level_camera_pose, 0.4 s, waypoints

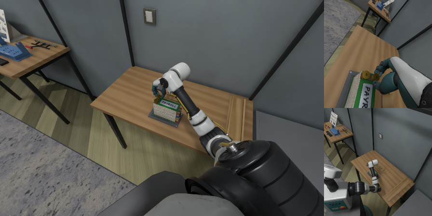R -8 524 520, 1 100 0, -74 1 68, 17, tips 15 32 124, 24 65 125, 7 63 125, -10 40 58, -21 40 53. Base. Head -34 49. Camera 660, 1 77 64, 100 -1 0
R498631380501600500426501568017t500500500i500500500m500500500r500500500l500500500 B500500500 E500500

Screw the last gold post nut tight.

R498631380501600500483500599003t501501499i500499500m500499499r500501499l500500499
